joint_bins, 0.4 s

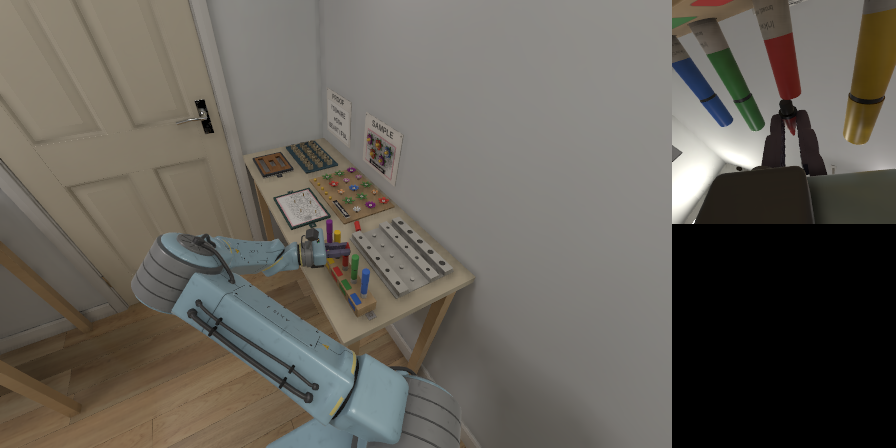R joints -42 65 -48 110 -63 81 -62, 470 -109 105, -33 -94 0, 94 -33 1, 13. Torso joints 491. Camera 15 147 664, 67 -34 -66, -45 -89 0

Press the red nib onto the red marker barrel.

130 131 130 123 129 130 127 28 128
